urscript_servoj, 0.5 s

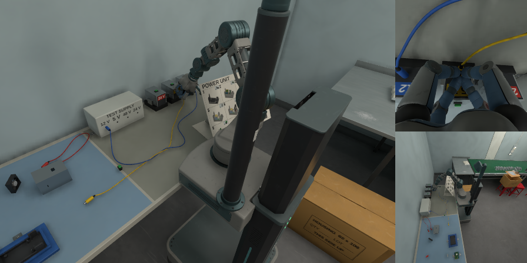R joints 79 -60 38 103 -14 10 -66, 605 -257 62, 52 7 -85, 51 78 37, 4, tips 0 -15 154, 13 0 154, 0 9 151, -8 0 151. Torso joints 589. Base. Camera -248 555 735, 51 -59 -63, -73 -68 5
servoj([1.3818, -1.0472, 0.6622, 1.8063, -0.2433, 0.1695, -1.1447])
rq_move(248)
set_thumb([0.000, -0.015, 0.154])
set_index([0.013, 0.000, 0.154])
set_middle([0.000, 0.009, 0.151])
set_ring([-0.008, 0.000, 0.151])
set_torso([0.589])
set_base([0.000, 0.000, 0.0000])

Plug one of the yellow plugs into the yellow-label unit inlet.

servoj([1.3581, -1.0299, 0.6802, 1.7743, -0.2396, 0.1809, -1.1357])
rq_move(255)
set_thumb([0.000, 0.011, 0.136])
set_index([-0.025, 0.000, 0.121])
set_middle([0.000, -0.023, 0.124])
set_ring([0.023, 0.000, 0.124])
set_base([0.000, 0.000, 0.0001])
